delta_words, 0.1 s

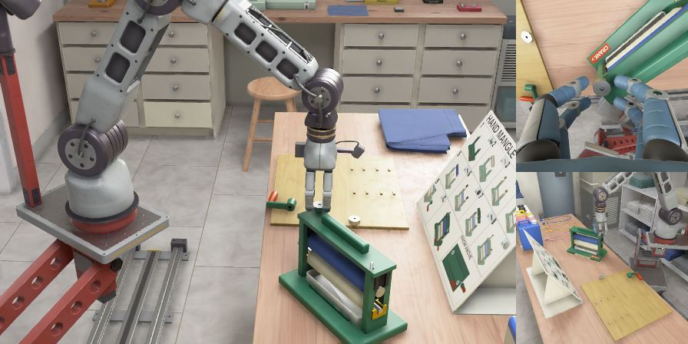R 124 738 1241, 0 100 0, -12 0 -99, 36, tips 18 -26 147, 18 26 146, -18 26 146, -18 -26 147. Base. Camera 947, -1 47 88, 100 1 0

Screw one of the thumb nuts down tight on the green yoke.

R left 15 down 3 away 1 ccw 2 open 1t500500499i500500500m500500500r500500500 B500500500
